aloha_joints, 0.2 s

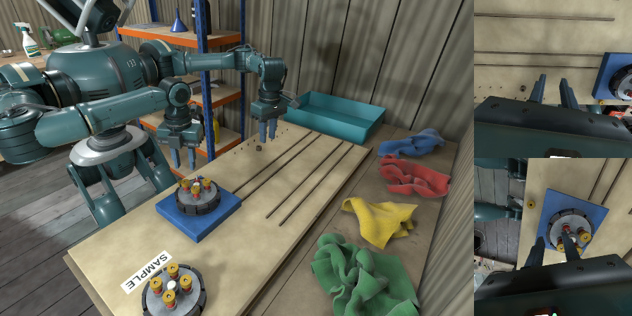R joints 95 16 -88 97 -85 93 141, 419 -6 148, 0 -1 -100, 87 49 0, 34. L joints 93 44 -85 85 92 -97 -150, 523 247 163, 0 -1 -100, -20 -98 1, 28. Torso joints 360. Base. Camera 917 -359 567, -54 63 -56, 76 65 -1
[1.626, 0.770, -1.476, 1.491, 1.602, -1.698, -2.617, 0.25, 1.652, 0.287, -1.537, 1.697, -1.488, 1.622, 2.469, 0.31, 0.360, 0.000, 0.000, 0.000]

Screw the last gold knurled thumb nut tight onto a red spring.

[1.627, 0.771, -1.476, 1.492, 1.602, -1.698, -2.617, 0.25, 1.621, 0.264, -1.539, 1.777, -1.508, 1.608, 2.160, 0.31, 0.360, 0.000, 0.000, 0.000]
